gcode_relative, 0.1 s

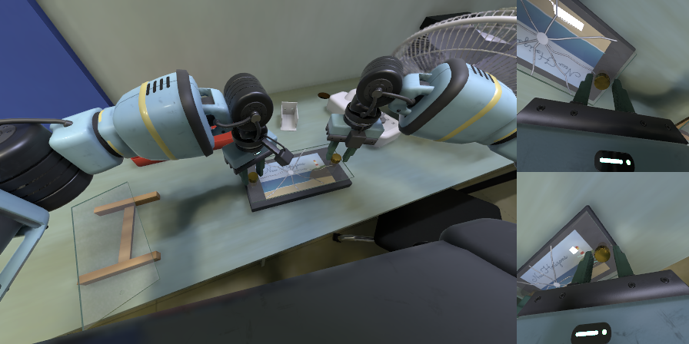R 491 -304 815, 0 0 -100, -34 -94 0, 36. L 475 -54 815, -1 -1 -100, -42 91 0, 36. Base. Camera 220 -15 1185, 58 -12 -81, -21 -98 0

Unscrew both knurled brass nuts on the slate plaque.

T1 G91 G1 X0.2 Y0.0 Z-0.3 A0.0 B-0.1 C-12.5 S36.2
T2 G91 G1 X0.2 Y0.5 Z0.0 A-0.1 B0.1 C-12.9 S36.0
